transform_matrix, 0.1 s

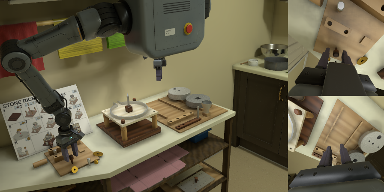R 385 -267 242, 0 1 -100, 67 -75 -1, 28. L 220 412 53, 0 0 -100, 27 -96 0, 41. Base. Camera -893 720 776, 77 -52 -37, -58 -81 -6
right matrix: 0.745 0.667 0.001 0.385 0.666 -0.745 0.008 -0.267 0.006 -0.005 -1.000 0.242; gripper: 0.028
left matrix: 0.962 0.273 0.000 0.220 0.273 -0.962 0.001 0.412 0.000 -0.001 -1.000 0.053; gripper: 0.041
base: 0.000 0.000 0.000

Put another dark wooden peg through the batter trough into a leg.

right matrix: 0.746 0.666 0.001 0.385 0.666 -0.746 0.009 -0.266 0.007 -0.006 -1.000 0.242
left matrix: 0.962 0.272 0.001 0.220 0.272 -0.962 0.001 0.411 0.001 -0.001 -1.000 0.052; gripper: 0.001
